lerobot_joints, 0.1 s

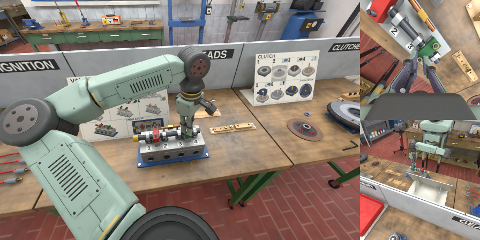R joints -48 105 69 122 66 99 55, 580 -106 159, 0 1 -100, 72 -69 0, 11. Torso joints 611. Base. Head -10 44. Camera 237 -14 544, 71 -12 -69, -17 -98 0
{"j1.pos": -47.7, "j2.pos": 104.8, "j3.pos": 68.9, "j4.pos": 122.3, "j5.pos": 66.1, "j6.pos": 99.4, "j7.pos": 54.6, "grip.pos": 10, "t1.pos": 610.8, "forward.pos": 0.0, "left.pos": 0.0, "turn_left.pos": 0.0, "pan.pos": -10.0, "tilt.pos": 44.0}

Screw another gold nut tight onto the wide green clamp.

{"j1.pos": -47.4, "j2.pos": 104.1, "j3.pos": 68.7, "j4.pos": 122.5, "j5.pos": 66.6, "j6.pos": 99.8, "j7.pos": 84.4, "grip.pos": 0, "t1.pos": 611.3, "forward.pos": 0.1, "left.pos": 0.0, "turn_left.pos": 0.0, "pan.pos": -9.9, "tilt.pos": 44.0}
